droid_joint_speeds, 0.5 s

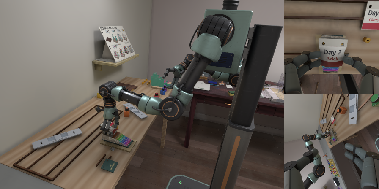R joints -29 13 139 60 -73 130, 332 -74 250, 35 79 -50, -30 -41 -86, 67, tips 0 -43 142, 12 41 143, -12 41 143. L joints 12 12 85 14 -101 94, 472 312 61, -6 -3 -100, 9 -100 2, 48, tips 0 34 132, 12 -31 131, -12 -31 131. Torso joints 833. Base. Camera -8 975 615, 40 -83 -39, -89 -45 5

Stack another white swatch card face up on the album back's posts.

[0.00, 0.00, 0.00, 0.00, 0.00, 0.00, 0.47, 0.000, 0.000, 0.000, 0.000, 0.000, 0.000, 0.000, 0.000, 0.000, 0.03, -0.02, -0.07, -0.02, 0.00, -0.01, 0.64, 0.000, 0.000, 0.000, 0.000, 0.000, 0.000, 0.000, 0.000, 0.000, 0.000, 0.000, 0.000, 0.000]
